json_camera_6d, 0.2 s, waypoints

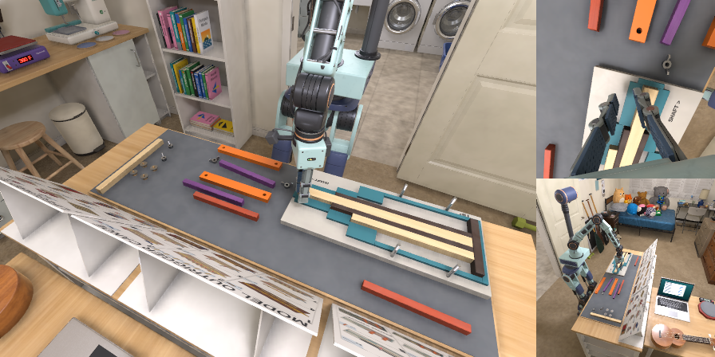R 91 34 702, 1 71 70, -7 -70 71, 28. Base. Camera 610, -1 -71 -71
{"arm": {"position": [0.091, 0.034, 0.702], "rotation": [-0.997, 0.060, -0.045, -0.075, -0.699, 0.711], "gripper": 0.028}, "base": [0.000, 0.000, 0.000]}

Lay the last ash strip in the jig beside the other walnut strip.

{"arm": {"position": [0.039, 0.019, 0.718], "rotation": [-0.982, 0.134, -0.130, -0.187, -0.691, 0.698], "gripper": 0.028}, "base": [0.000, 0.000, 0.000]}
